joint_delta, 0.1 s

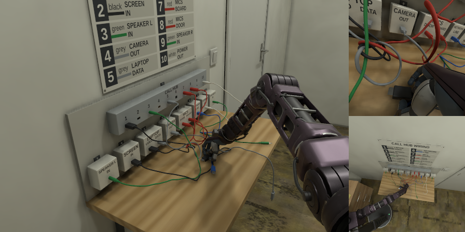R joints -5 108 -73 68 -126 -22 -60, 241 -701 860, 32 21 -92, 39 -92 -7, 20, tips 13 16 90, 14 62 92, 5 37 63, -8 34 56, -17 33 50. Torso joints 626. Base. Camera 309 173 1422, 5 -92 -40, -100 -4 -5

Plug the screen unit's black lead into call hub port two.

R503500498502502502497501t501501500i500499500m500500500r500500499l500500500 B500500500
